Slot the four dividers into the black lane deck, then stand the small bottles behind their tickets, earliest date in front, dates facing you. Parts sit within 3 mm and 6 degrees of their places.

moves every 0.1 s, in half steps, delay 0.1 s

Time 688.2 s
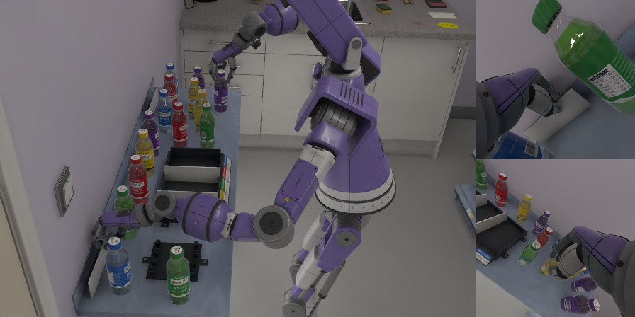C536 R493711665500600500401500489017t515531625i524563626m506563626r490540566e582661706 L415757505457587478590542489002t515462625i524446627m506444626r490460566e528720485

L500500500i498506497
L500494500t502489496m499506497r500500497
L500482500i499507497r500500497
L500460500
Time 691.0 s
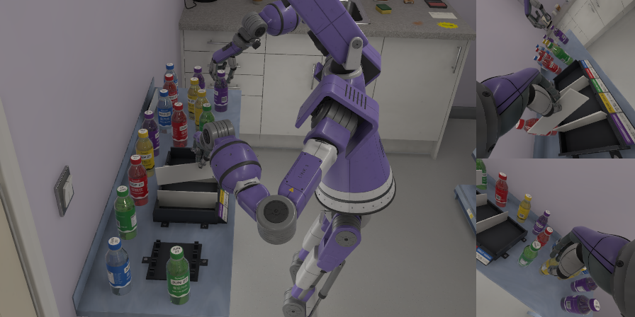C536 R493711665500600500401500489017t515531625i524563626m506563626r490540566e582660706 L479730567472596506510510401000t515460624i524446625m507445625r490457556e528705475

L502552553496522499500
L501548529498512501500
L501534510
L501522502
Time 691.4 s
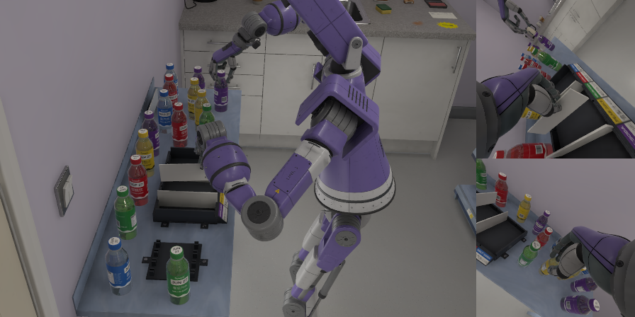C536 R493711665500600500401500489017t515531625i524563626m506563626r490540566e582660706 L479740577474596507496506400000t515460624i524446625m507445625r490457556e521715487

hold
hold
L498500501
hold
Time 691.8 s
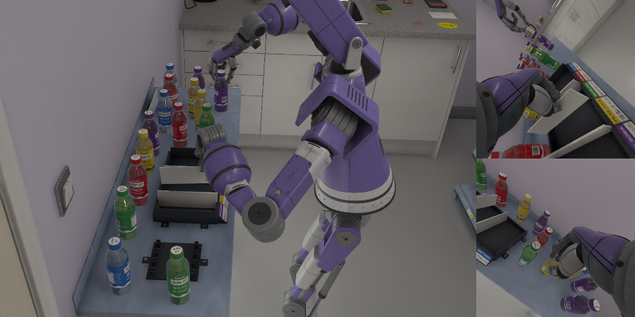C536 R493711665500600500401500489017t515531625i524563626m506563626r490540566e582660706 L479743577474596507496506400000t515460624i524446625m507445625r490457556e522716487

L500500500
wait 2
L499502498511502501500
L499506498521504501500
L499512498515502500500
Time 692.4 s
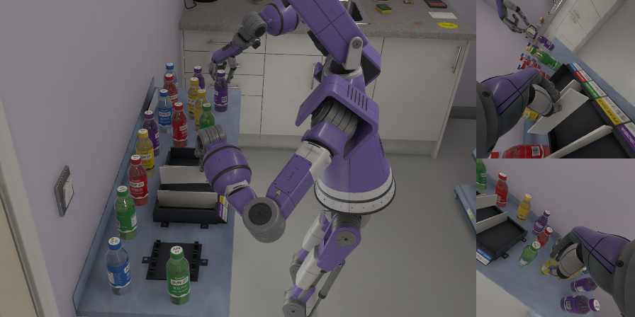C536 R493711665500600500401500489017t515531625i524563626m506563626r490540566e582660706 L479743577473596510496509401000t515460624i524446625m507445625r490457556e523716486

L499516498
L500520500
L500520500
L498514501
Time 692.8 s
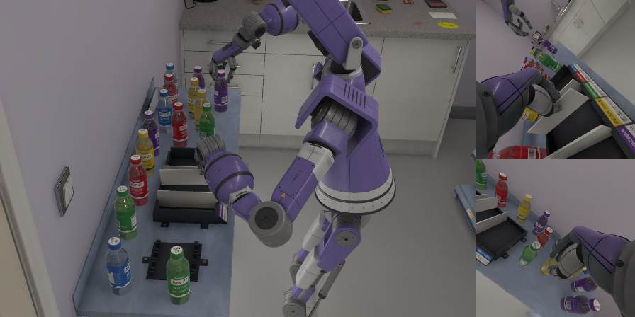C536 R493711665500600500401500489017t515531625i524563626m506563626r490540566e582660706 L479746577473595516495516401000t515460624i524446625m507445625r490457556e526717484

L494510500
L496512501501500502500
L502516499501500504500
L506520500502500506500
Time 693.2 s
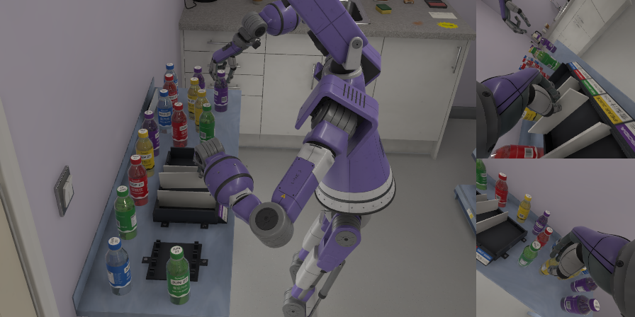C536 R493711665500600500401500489017t515531625i524563626m506563626r490540566e582660706 L478749577473595516495516401000t515460624i524446625m507445625r490457556e527718484

L506524500500500508500
L504524499
L504520499
L502512499501500502500
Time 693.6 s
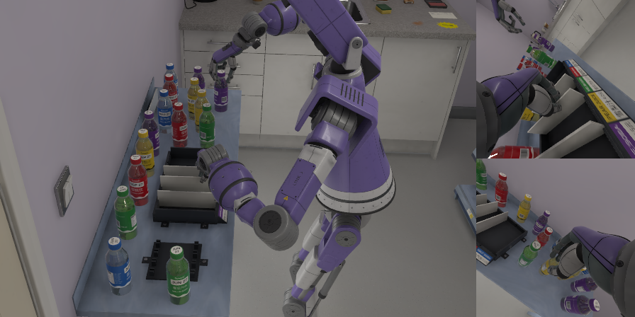C536 R493711665500600500401500489017t515531625i524563626m506563626r490540566e582660706 L479754577469594517494516401000t515460624i524446625m507445625r490457556e530720484

L500504500
hold
hold
hold
R491502505t500503499i500498499m500498499 Lt501494498i499503499m499502499
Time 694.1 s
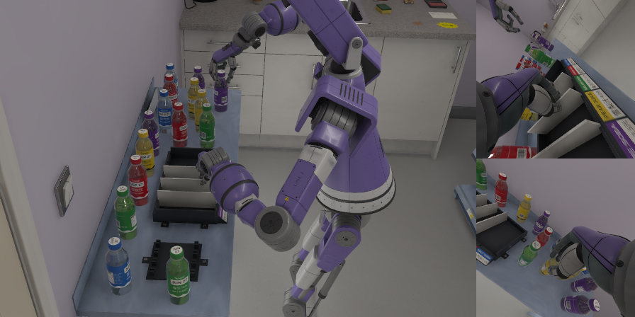C536 R493711665500600500401500489017t515531625i524563626m506563626r490540566e582660706 L480756577468593517494516401000t515460624i524446625m507445625r490457556e530720483

R476504511503502503500t500508498i499496499m500496498r500500499 L500498500t501500500i500501500m500501500
R454510521503502505500t500503499i500499499m500498499r501500500 L500496500t500501500i500499500m500499500
R431514529506504509500t500505499i499498500m500498500r500500499 L500496500t500501500i500498500m501498500
R413520538507506511500t501507498i499496499m500497499r500500497 L498492501t500502500i500497500m500497500
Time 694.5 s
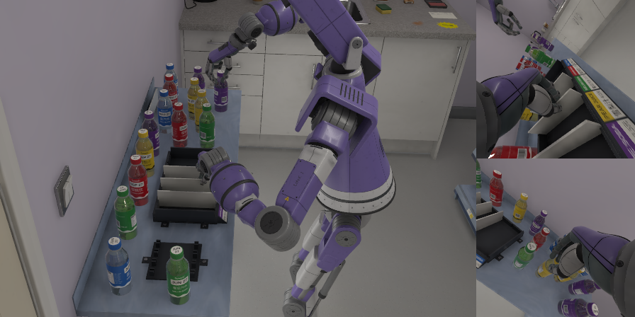C536 R488712668498600501401498490009t515536623i523560625m506560624r490540565e579660706 L480755577468593517494516401002t515462624i524445625m507445625r490457556e530720483

R400526543509506512500t501509497m500496498 L497482497499496498500t500502500i500497500m500497500
R392528545510506514500t499495502i501501501m500501501r500500501e423494477 L493466489499488496500t500506500i500493500m500494500r500502504
R392528545510506516500m500503502r500500503e422498473 L489450480496478493500t500506500m500495500r500501505
R396530544510506516500t499491503e424510471 L481432466494464487500r500501506
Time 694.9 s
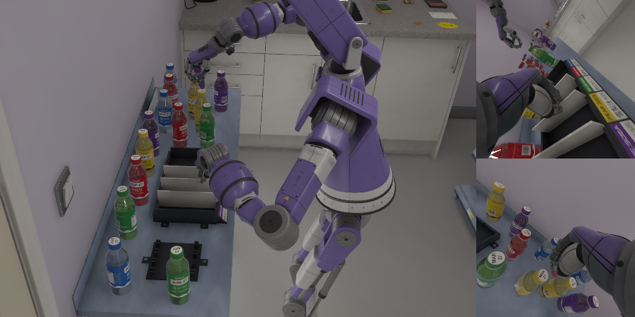C536 R466717677490599507401491494001t516542622i523557624m506557623r490540563e564658702 L479751576469594515498515401008t515465624i524441625m507441625r490457556e529719483

R400536543510506514500i500501500e423522467 L474420455495450483500r500501506
R404548542512506515500e424534464 L467416447496442478500r500501505
R411564538512506515500e428546461 L464418443498440476500
R418576534512506513500 L464416441500438477500
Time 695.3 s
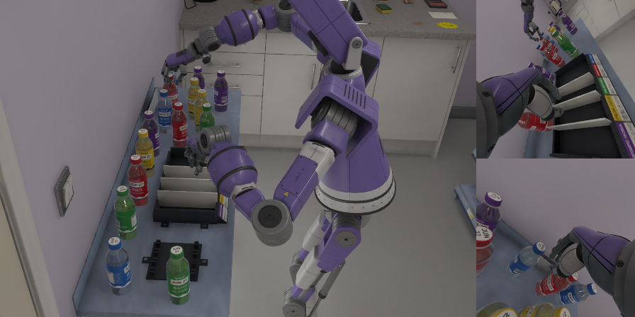C536 R444726686481597515402482497012t515533625i524560625m506561625r490540566e547662694 L474735566478597502534510407017t515469624i524437625m507437625r490459564e526712480

R424582533512506513500 L464416441503438479500
R433582528509504512500 L469426446505444480500
R447568525509504510500 L474440457506456484500
R461548517506504509500 L481458468505468488500
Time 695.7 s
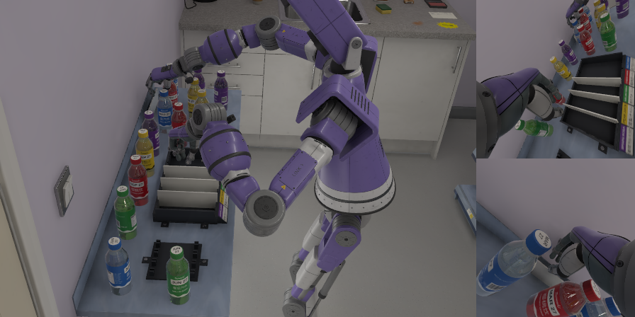C536 R427743693474594523404474499012t515533625i524560625m506561625r490540566e533676683 L467717553494600498572503431017t515469624i524437625m507437625r490459565e520704480

R476528511504502507500 L489478482502482493500
R489512507 L496490493499492498500
hold
R499500502
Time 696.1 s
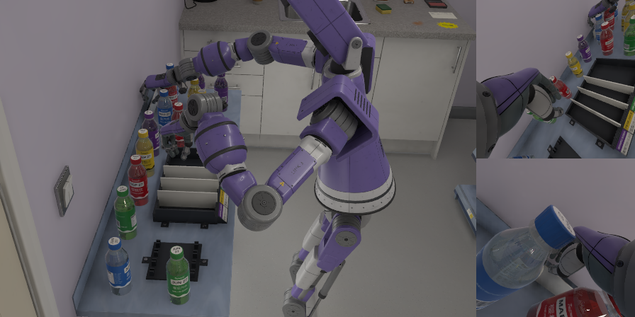C536 R422750695471592526405470500012t515533625i524560625m506561625r490540566e527685676 L464711549500600500583500444017t515469624i524437625m507437625r490459565e518701481

hold
hold
R498510501
R499518502
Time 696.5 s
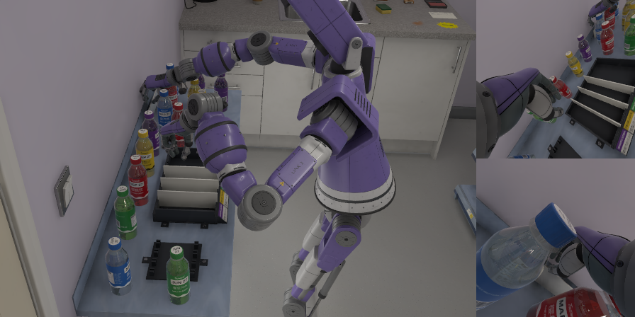C536 R421750696470592527405469500012t515533625i524560625m506560625r490540566e527685676 L464711549500600500583500444017t515469624i524437625m507437625r490459565e518701481

R500526500
R500526500t500504500i500498500m500497500 Lr500501501
R500522500t500506500i500496500m500495500
R500516500i500496500m500495500
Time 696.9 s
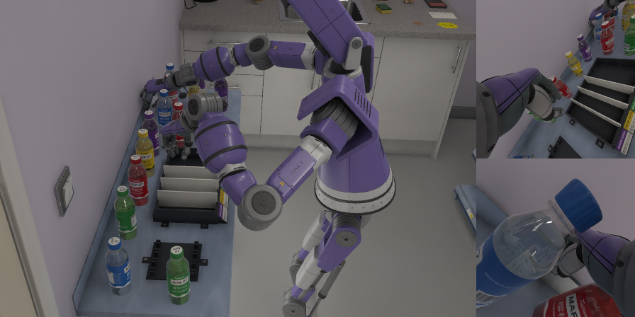C536 R421755696470592527405469500012t515533625i524560625m506560625r490540566e526689674 L464711549500600500583500444017t515469624i524437625m507437625r490459566e518701481

R500508500t500505500i500495500m500495500
Ri500495500m500495500
R500502500t500500499i500495500m500500499
R500504500t500504499i500499500m500498499
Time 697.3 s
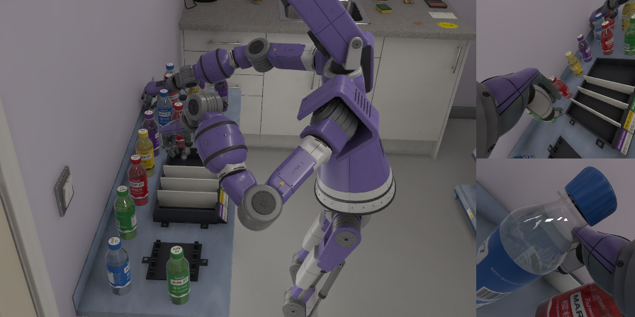C536 R421757696470592527405469500002t515538625i524555626m506555626r490540566e526690673 L464711549500600500583500444017t515469624i524437625m507437625r490460566e518701481

Rt501510497i499498499m500496498r500500499
R500500500t502515496i499496498m500493498r500500497
R500494500t502515495i498494497m499492496
R498482501i498493497m499491496r500500497
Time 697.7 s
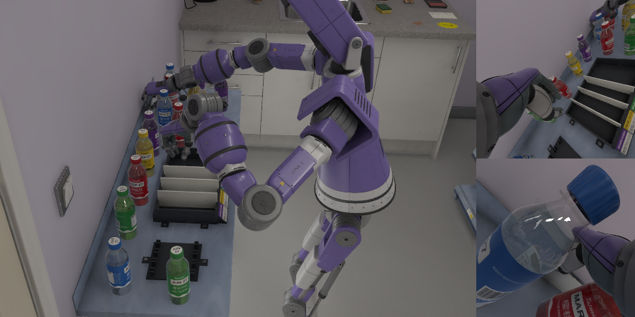C536 R422757696471592527405469500000t515540624i524555626m507555626r490540564e526690673 L464711549500600500583500444017t515469624i524437625m507437625r490460566e518701481

R498456501m499492496r500500497
R500430500m500493497
R502402499r500500497
R502388499
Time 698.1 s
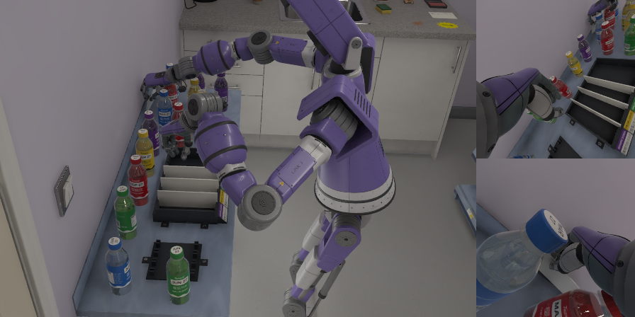C536 R421748696470592527405469500000t515540625i523555625m506554626r490541561e528684677 L464711549500600500583500444017t515469624i524437625m507437625r490460566e518701481

R502372499r500501497
R504376493499498498500
R513392480499490498500e526436518
R528408464501480496500r500501498
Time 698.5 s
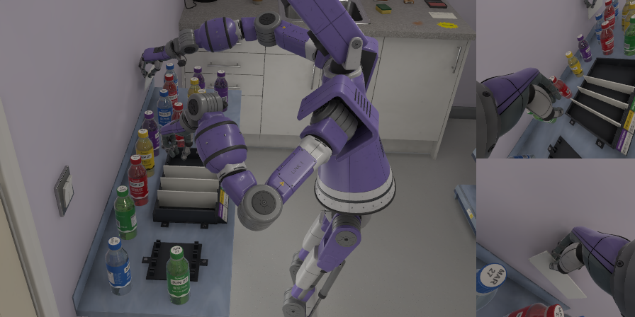C536 R422719695470592526405469499000t515540625i523555625m507554626r490541558e532670683 L464711549500600500583500444017t515469624i524437625m507437625r490460566e518701481

R548436440500468494500
R561464419500456492500
R570482407502450491500
R574490397504446491500e548492533
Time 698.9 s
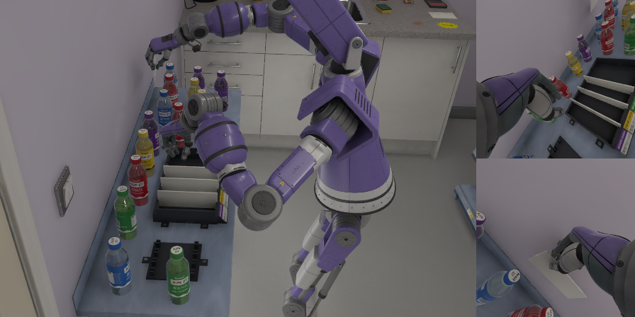C536 R433707680468593519407474473000t515540625i523555625m507554626r490542556e542660690 L464711549500600500583500444017t515469624i524437625m507437625r490460566e518701481

R575498395504444491500e538498525
R575500395504444491500e530506519
R579498392504442493500e523508515
R579502392504444493500e513508509
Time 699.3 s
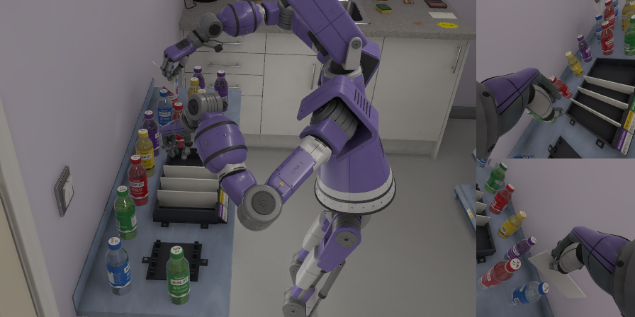C536 R450705657467594510425481437000t515540625i523555625m507554626r490542556e551660696 L464711549500600500583500444017t515469624i524437625m507437625r490460566e518701481

R577504394506444492500e503508503
R577502393507444494500e495504497
R575504393507444494500e485502491
R575504395507444494500e478502487
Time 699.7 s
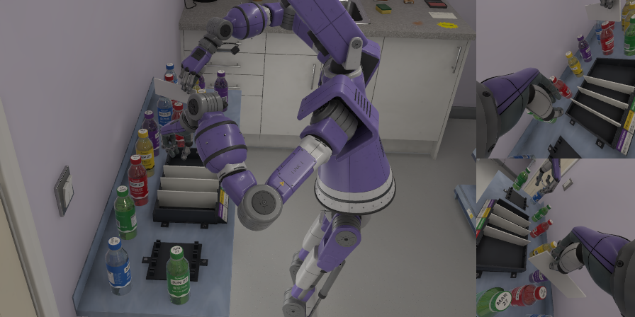C536 R467706634469595502456487411000t515540625i523555625m507554626r490542556e552660697 L464711549500600500583500444017t515469624i524437625m507437625r490460566e518701481

R571512400507448496500e473504484
R560528414506454498500e469508484
R543558437504466499500e472520487
R527582462502480499500e477534492
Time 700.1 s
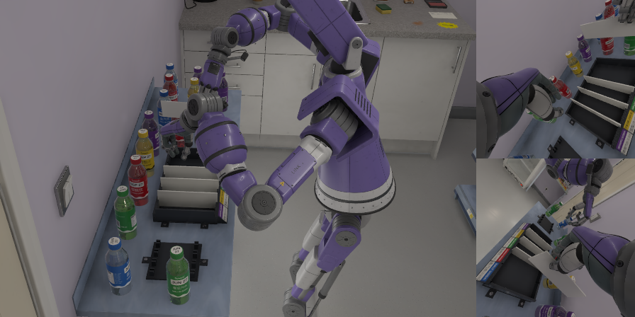C536 R481710615471596496491493401000t515540625i523555625m507554626r490542556e547661694 L464711549500600500583500444017t515469624i524437625m507437625r490460566e518701481

R515602479e482544494
R505614495499498498500e484550496
R502602499e488546495
R500578500e493538496
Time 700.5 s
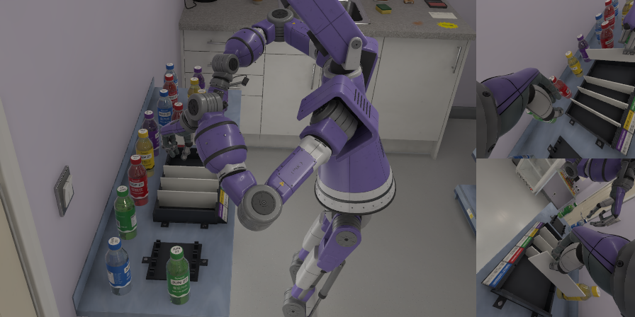C536 R484733611472596495497494400000t515540625i523555625m507554626r490542556e543670692 L464711549500600500583500444017t515469624i524437625m507437625r490460566e518701481

R500552500e495524497
R500528500
R500510500
hold
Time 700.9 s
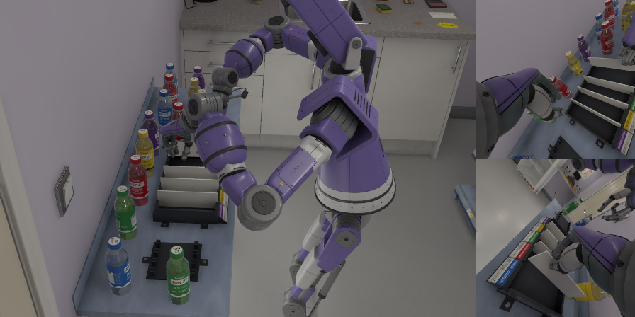C536 R484742611472596495497494400000t515540625i523555625m507554626r490542556e541675691 L464711549500600500583500444017t515469624i524437625m507437625r490460566e518701481

hold
hold
hold
R501502502495492503500
R501506502489486505500
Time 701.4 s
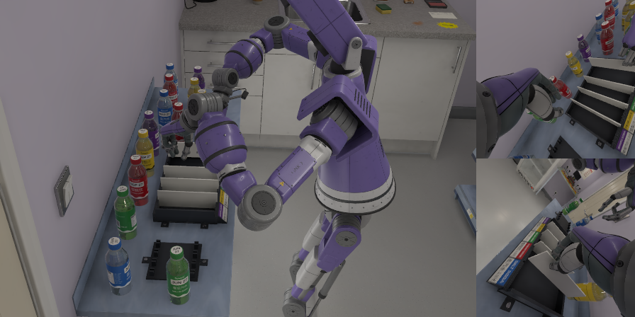C536 R484743611471596494498494400000t515540625i523555625m507554626r490542556e541676691 L464711549500600500583500444017t515469624i524437625m507437625r490460566e518701481

R501514502491490505500
R500518500496496501500 L500500500
R500520500
R499518498
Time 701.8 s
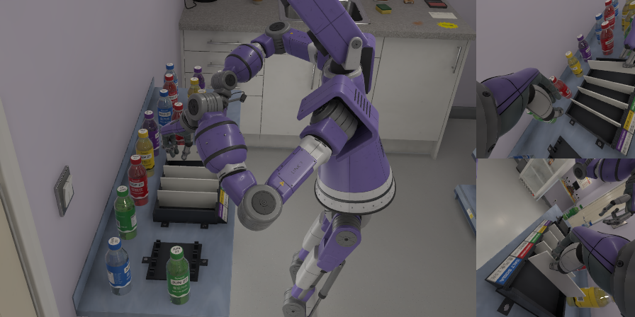C536 R484746611470595487504488401000t515540625i523555625m507554626r490542556e543681692 L464711549500600500583500444017t515469624i524437625m507437625r490460566e518701481

R496514499
R494512502
R498512501501500502500
R502514499501500504500
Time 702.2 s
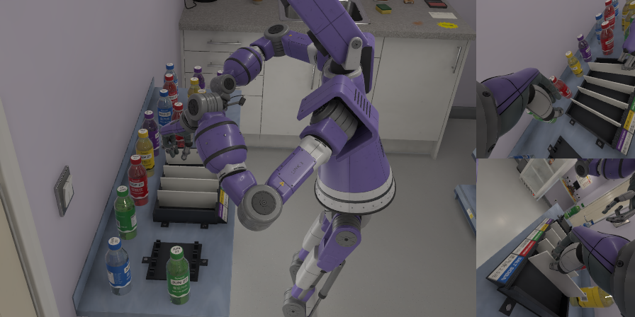C536 R484749611470595488504488401000t515540625i523555625m507554626r490542556e542684692 L464711549500600500583500444017t515469624i524437625m507437625r490460566e518701481

R504520501500500506500
R504526501500500506500t500513495i499494498m499492496r500501500
R504526501502500506500e500506500
R504522499501500504500e499502498
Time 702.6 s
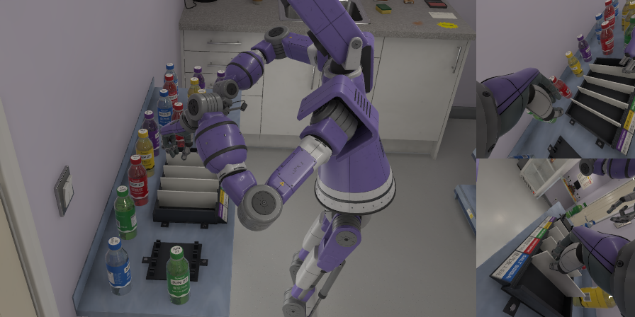C536 R484754611467593488505489401000t515540624i523555625m507554626r490543556e543686692 L464711549500600500583500444017t515469624i524437625m507437625r490460566e518701481

R502512499
hold
hold
hold
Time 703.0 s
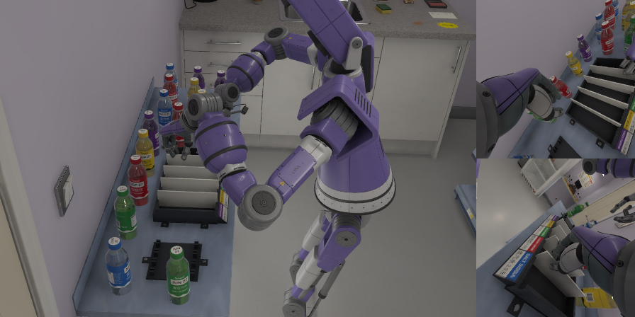C536 R485756611465593488505489401000t515540624i523555625m507554626r490543556e543686692 L464711549500600500583500444017t515469624i524437625m507437625r490460566e518701481

hold
R500498500t500507498i500497499m499496498 L497498488500496500500
Rt500499500i500499500m500499500 L493498473500492500500t500503500i500497500m500497500
R500498500i500501500m500501500 L486498446500486500500t500509500i500491500m500491500
R500496500t500499500i500502500m500502500 L481498420500480500500t500511500i500490500m500489500
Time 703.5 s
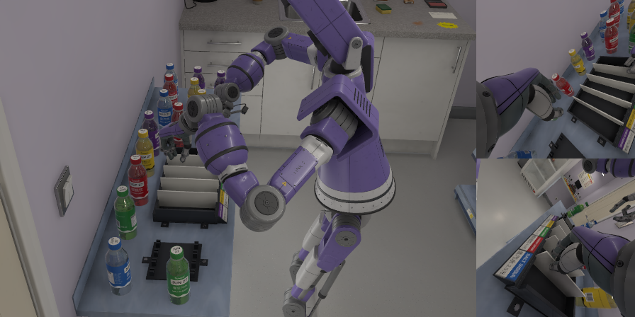C536 R485756611466593488505489401001t515538625i524555626m507554626r490543556e543686692 L463711545500600500585500448020t515471624i524436625m507436625r490460566e519701479

R500490500t500499500i500503500m500503500 L475498399500474500500t500508500
R500480500t500501500i499500500m500499500 L471500384500470500500
R498462509501498496500t500496500i500505500m500505500r500500501 L474500393500472500500
R497442519502496491500t500490500i500510500m500510500r500498505 L476500411500476500500e540464471
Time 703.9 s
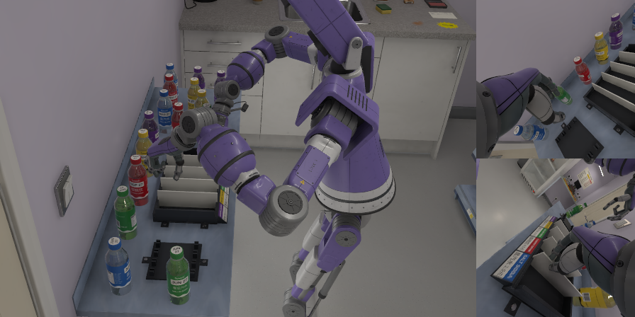C536 R485752611466593488505489401004t515538625i523557626m507556626r490543556e543685692 L458711522500600500594500466038t515480624i524427625m507426625r490460566e531693469

R491422537505496486500t500485500i500515500m500516500r500499505 L484502438498484501500e526476483
R488408555506496482500t500485500i500513500m500514500r500499505 L490504463498492501500
R486404572507494480500m500509499r500499505e510452506 L496498485501496502500
R487414582508492477500e502456501 L499502496500498500500
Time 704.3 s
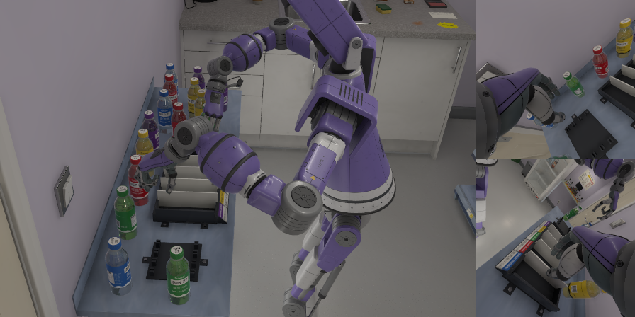C536 R483735621476597490507492401034t515523625i523572626m507572626r490542562e546678694 L455711510500600500597500475039t515480624i524427625m507426625r490460566e537687465

R484426593508492477500r500499503e498466499
R483446600508494477500e492478494
R485474591507494481500r500500501e487488491 L501498502
R488494580508494483500e482494488
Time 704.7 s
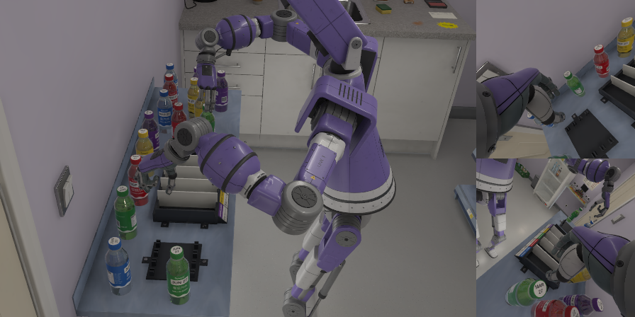C536 R480720641492600495512496401039t515520625i523574626m507574625r490540565e545671694 L455711510500600500597500476039t515480624i524427625m507426625r490460566e537687464

R492512554507496488500e482502488
R495512528504498493500
R499508511
R499506502
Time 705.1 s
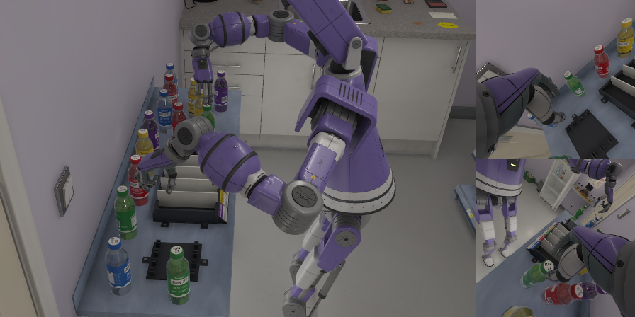C536 R479722651500600498514498401039t515520625i523574626m507574625r490541566e543671692 L455711510500600500597500476039t515480624i524427625m507426625r490460566e537687464

hold
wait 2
R500508500
R498518501
R498526501
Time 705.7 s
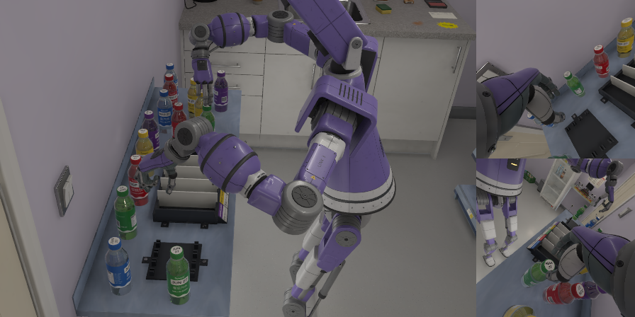C536 R479723651500600498514498401039t515520625i523574626m507574625r490541566e542671692 L455711510500600500597500476039t515480624i524427625m507426625r490460566e537687464

R500526500t500505500i500497500m500498501
R500522500t500507500i500494500m500495501
R500514500m500495500
R500508500t500506500i500494500m500494500
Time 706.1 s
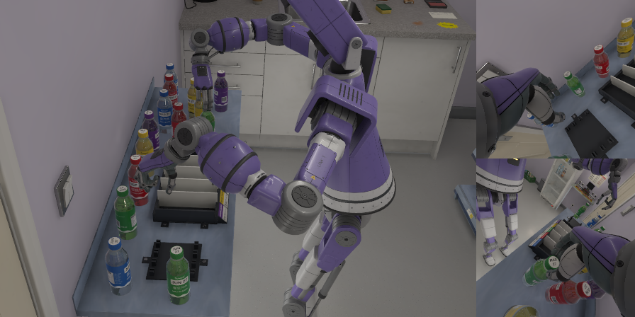C536 R479728651500600498514498401036t515522625i523572626m507573626r490541566e542674692 L455711510500600500597500476039t515480624i524427625m507426625r490460566e537687464

R500504500t500506500i500497500m500494500
Rt500501500i500499500m500494500
Rt501506498i500496499m499498499
Rt501514496i499492498m499495497r500500498
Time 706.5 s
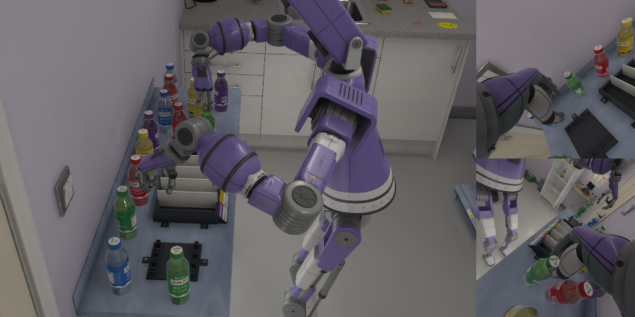C536 R479729651500600498514498401026t515526625i524568626m507567626r490541566e542674692 L455711510500600500597500476039t515480624i524427625m507426625r490460566e537687464

Rt502522493i499489497m499492496r500500497
R500498500t501517495i499491498m500493497
R500492500r500500497
R500478500500504500500m500492497r500500497
R500462500500510500500t502518495i498490497m500491497
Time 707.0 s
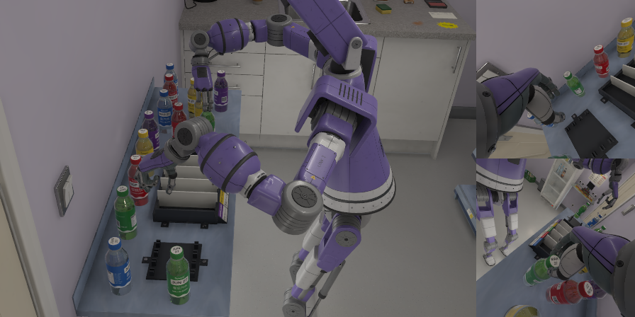C536 R479729651501600498514498401024t515528624i524567626m506567625r490541563e542674692 L455711510500600500597500476039t515480624i524427625m507426625r490460566e537687464

R501442496500522500500t502521494i498488497r500500497e520468511
R501424489500534500500t502522493i498488496m499490496e527458516
R503414479500546500500r500501497e536456519
R503418466500554500500e538458517
